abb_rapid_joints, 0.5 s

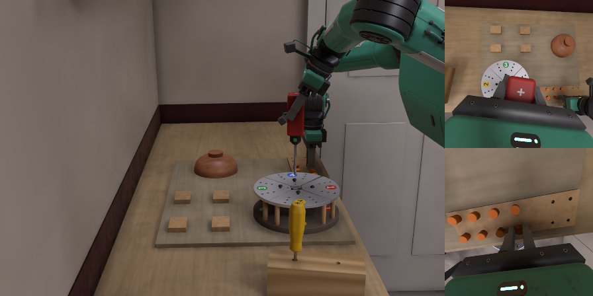R joints 66 60 -92 134 -115 82 -100, 379 -236 37, 0 1 -100, -6 -100 -1, 17. L joints 118 25 -105 126 79 -72 90, 490 18 279, 47 -11 -87, -25 -97 -1, 42. Torso joints 692. Base. Camera 743 1322 635, -5 -95 -32, -100 6 -2
T_ROB_R: MoveAbsJ [65.9,60.1,-91.7,134.3,-114.9,82.2,-100.4], vmax, fine, tool0;
T_ROB_R: g_MoveTo 16.7;
T_ROB_L: MoveAbsJ [117.7,24.6,-105.0,126.1,78.6,-71.8,90.2], vmax, fine, tool0;
T_ROB_L: g_MoveTo 41.9;
Set_torso [692.2];
Set_base [0.0,0.0,0.0];

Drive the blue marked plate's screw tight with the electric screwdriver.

T_ROB_R: g_MoveTo 0.0;
T_ROB_L: MoveAbsJ [116.4,24.0,-106.3,126.5,76.2,-71.3,91.8], vmax, fine, tool0;
T_ROB_L: g_MoveTo 31.6;
Set_base [0.0,0.1,0.0];
